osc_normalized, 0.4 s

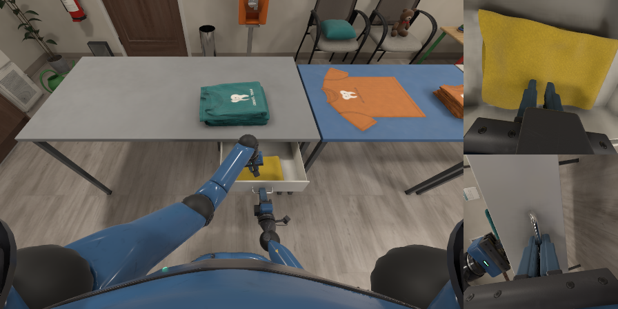R 442 -139 695, 97 1 -24, -24 0 -97, 8. L 554 -109 709, 6 -21 -98, 0 -98 21, 16. Base. Head 0 56. Camera 102 0 1505, 56 0 -83, 0 -100 0

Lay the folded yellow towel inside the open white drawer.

[0.000, 0.000, 0.000, 0.000, 0.000, 0.000, 0.93, 0.105, -0.105, -0.012, -0.268, -0.082, 0.001, 0.81, 0.000, 0.000, 0.000, 0.000, 0.000]
